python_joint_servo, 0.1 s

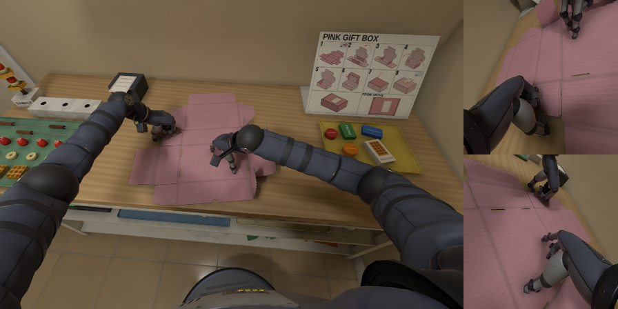R joints 44 29 -65 100 32 -64 33, 526 -39 13, 0 -1 -100, 85 52 0, 72, tips 17 -11 123, 21 107 124, 6 43 74, -14 83 121, -21 39 60. L joints 59 19 -53 41 80 -62 -57, 673 161 -4, -2 5 -100, -44 89 6, 8, tips 14 -17 108, 20 -35 72, 6 -44 74, -10 -40 66, -21 -39 60. Torso joints 720. Base. Head -8 54. Camera 118 -10 603, 58 -8 -81, -14 -99 0
right.servo_j([0.763, 0.500, -1.134, 1.750, 0.554, -1.113, 0.572])
right.gripper.move(0.072)
right.move_thumb(0.017, -0.011, 0.123)
right.move_index(0.021, 0.107, 0.124)
right.move_middle(0.006, 0.043, 0.074)
right.move_ring(-0.014, 0.083, 0.121)
right.move_little(-0.021, 0.039, 0.060)
left.servo_j([1.023, 0.325, -0.931, 0.717, 1.400, -1.082, -1.001])
left.gripper.move(0.008)
left.move_thumb(0.014, -0.017, 0.108)
left.move_index(0.020, -0.035, 0.072)
left.move_middle(0.006, -0.044, 0.074)
left.move_ring(-0.010, -0.040, 0.066)
left.move_little(-0.021, -0.039, 0.060)
torso.move(0.720)
base.move(0.000, 0.000, 0.000)
head.move(-0.140, 0.944)

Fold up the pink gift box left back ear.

right.servo_j([0.762, 0.482, -1.148, 1.698, 0.583, -1.119, 0.555])
right.gripper.move(0.056)
right.move_thumb(0.022, -0.008, 0.124)
right.move_index(0.022, 0.100, 0.126)
right.move_ring(-0.015, 0.089, 0.122)
left.servo_j([1.037, 0.319, -0.930, 0.721, 1.398, -1.094, -0.983])
left.gripper.move(0.006)
left.move_thumb(0.016, -0.019, 0.106)
left.move_index(0.019, -0.035, 0.073)
left.move_middle(0.006, -0.044, 0.075)
left.move_ring(-0.010, -0.040, 0.067)
torso.move(0.719)
